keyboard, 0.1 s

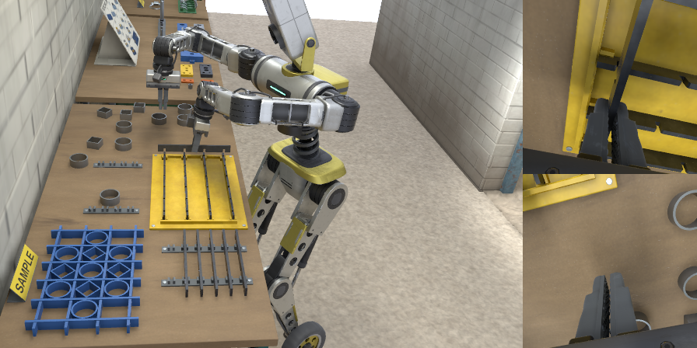R -260 823 1810, 0 100 0, -99 0 -14, 4. L -135 912 1690, -17 99 -2, 14 0 -99, 6. Base. Camera 975, 5 51 86, 100 -10 0

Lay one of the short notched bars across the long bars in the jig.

R> z3 L> f2 x6
